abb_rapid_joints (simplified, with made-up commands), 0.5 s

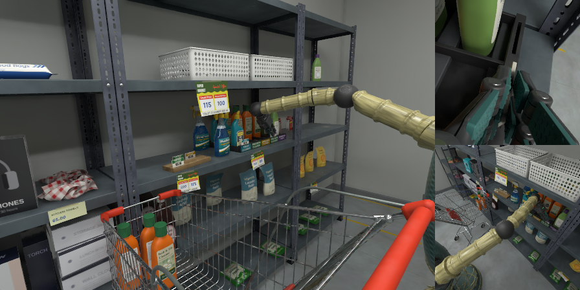R joints 117 25 35 49 -88 -93 108, 962 -557 447, -10 -71 -69, -99 14 1, 7. Torso joints 520. Base. Camera 268 930 709, 60 -77 -21, -79 -61 -4
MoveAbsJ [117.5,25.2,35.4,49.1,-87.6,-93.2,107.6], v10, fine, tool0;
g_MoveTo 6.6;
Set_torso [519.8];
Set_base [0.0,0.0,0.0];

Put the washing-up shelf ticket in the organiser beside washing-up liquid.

MoveAbsJ [118.1,25.1,35.2,48.9,-87.3,-93.5,107.1], v10, fine, tool0;
g_MoveTo 0.0;
